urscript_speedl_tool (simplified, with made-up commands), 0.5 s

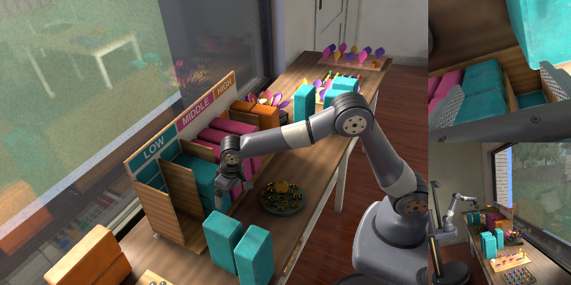R -80 817 783, -18 97 14, -58 1 -82, 105. Base. Camera 1094, -9 60 80, 99 16 0

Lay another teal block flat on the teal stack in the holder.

speedl(in_tool([0.044, 0.162, -0.036, 0.00, 0.42, 0.01]), a=5)
rq_move(12)
set_base([0.000, 0.000, 0.000])
